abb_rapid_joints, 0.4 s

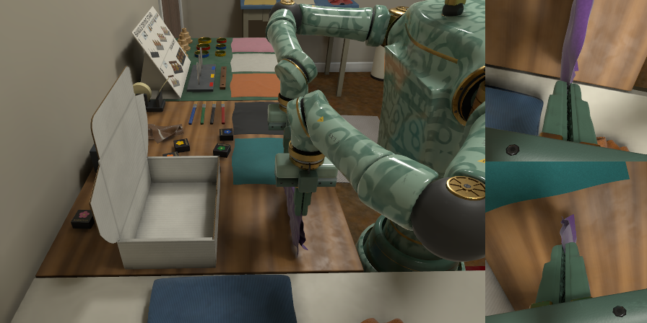R joints 106 12 -98 108 122 -98 36, 403 6 138, 1 0 -100, -100 2 -1, 2. L joints 99 55 -92 127 121 -107 15, 403 218 139, 0 0 -100, -100 2 0, 2. Torso joints 267. Base. Camera 527 785 648, -1 -82 -57, -100 1 0
T_ROB_R: MoveAbsJ [105.5,12.5,-98.4,107.7,121.9,-98.0,35.8], vmax, fine, tool0;
T_ROB_R: g_MoveTo 1.9;
T_ROB_L: MoveAbsJ [99.0,55.5,-92.0,127.5,121.2,-106.7,14.9], vmax, fine, tool0;
T_ROB_L: g_MoveTo 1.8;
Set_torso [266.8];
Set_base [0.0,0.0,0.0];

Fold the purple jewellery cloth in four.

T_ROB_R: MoveAbsJ [106.1,12.2,-99.1,111.6,121.4,-96.9,39.4], vmax, fine, tool0;
T_ROB_R: g_MoveTo 0.0;
T_ROB_L: MoveAbsJ [99.2,57.2,-92.7,131.9,121.2,-106.5,17.7], vmax, fine, tool0;
T_ROB_L: g_MoveTo 0.0;
